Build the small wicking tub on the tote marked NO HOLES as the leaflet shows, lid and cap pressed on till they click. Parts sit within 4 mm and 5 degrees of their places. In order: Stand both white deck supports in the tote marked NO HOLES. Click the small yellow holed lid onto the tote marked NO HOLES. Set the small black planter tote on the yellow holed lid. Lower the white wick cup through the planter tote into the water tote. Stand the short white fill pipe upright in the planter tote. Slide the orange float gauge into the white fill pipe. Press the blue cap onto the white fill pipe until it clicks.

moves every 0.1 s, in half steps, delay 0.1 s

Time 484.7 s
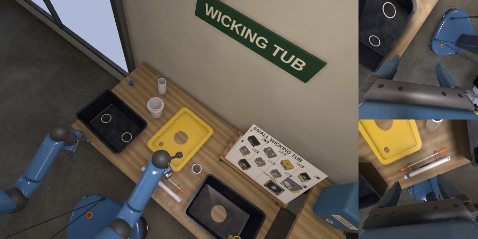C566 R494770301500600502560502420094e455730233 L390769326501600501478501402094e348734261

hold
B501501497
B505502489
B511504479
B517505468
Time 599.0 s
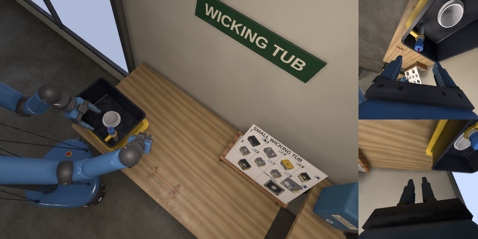C566 R475734332516579560404500526022e396727288 L414734350552585489520501598080e326739368

done
